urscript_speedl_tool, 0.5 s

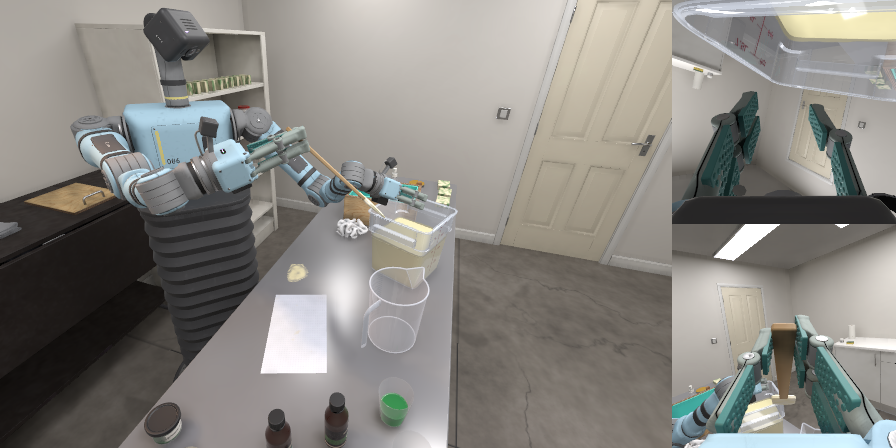R -70 153 579, 86 -28 42, 47 11 -88, 20. L 243 409 896, 83 44 34, -47 22 86, 50. Camera 699, 1 49 87, 100 -3 0

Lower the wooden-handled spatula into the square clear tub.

speedl(in_tool([0.000, 0.000, 0.001, 0.00, 0.00, 0.00]), a=5) # right
rq_move(255) # right
speedl(in_tool([-0.049, 0.029, 0.069, -0.11, 0.68, -0.12]), a=5) # left
rq_move(149) # left
